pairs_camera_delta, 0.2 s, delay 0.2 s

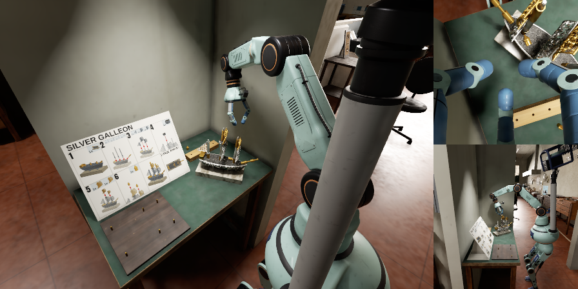R 92 -103 938, 12 97 19, -99 10 11, 31, tips 0 -24 147, 20 12 147, -20 12 146. Base. Camera 705, 5 -80 -60

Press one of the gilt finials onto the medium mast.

position x=-3 y=+27 z=+21 rotation rx=-2.1 ry=+17.0 rz=+0.6 thumb thumb_x=+0 thumb_y=+0 thumb_z=+0 index index_x=+0 index_y=+0 index_z=+0 middle middle_x=+0 middle_y=+0 middle_z=+0
